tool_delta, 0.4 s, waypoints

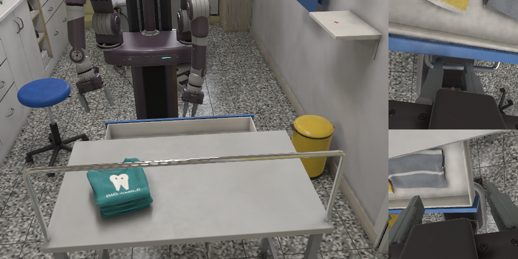R -401 785 1317, 28 94 -19, -96 27 -7, 94. L -38 935 1469, -22 95 -23, -97 -24 -8, 30. Base. Camera 1696, -1 57 82, 100 1 0

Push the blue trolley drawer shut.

R500500500500500500500 L517500504501504500500 B500500500
